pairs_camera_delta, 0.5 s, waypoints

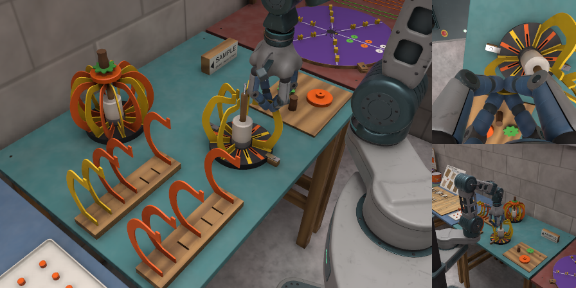R 127 -97 952, 0 73 69, -36 -64 68, 6, tips 0 -12 156, 12 0 157, 0 12 156, -11 0 157. Base. Camera 748, 1 -73 -69

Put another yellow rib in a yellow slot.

position x=-1 y=+6 z=+3 rotation rx=+0.7 ry=+0.0 rz=-0.3 grip=+16 thumb thumb_x=+0 thumb_y=-9 thumb_z=+0 index index_x=+9 index_y=+0 index_z=+0 middle middle_x=+0 middle_y=+9 middle_z=+0 ring ring_x=-10 ring_y=+0 ring_z=-1 | base forward=+0 left=+0 turn_left=+0.0
